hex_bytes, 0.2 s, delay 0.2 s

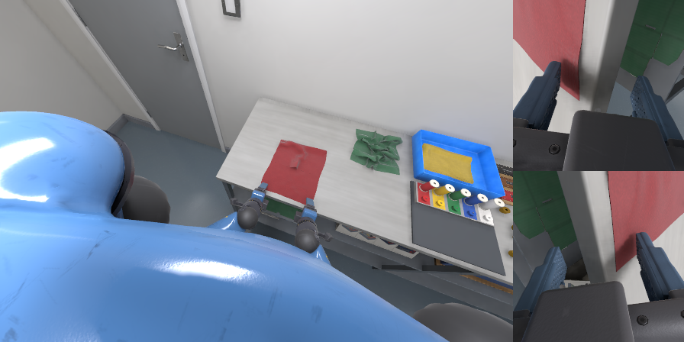R 219 756 216, 26 70 67, 25 -72 65, 73. L 25 757 290, 26 70 67, -25 72 -65, 73. Base. Camera 1564, 0 88 47, 100 0 0

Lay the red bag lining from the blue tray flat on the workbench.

7FF77276B8008008003917F789476D8068077FA392800800800
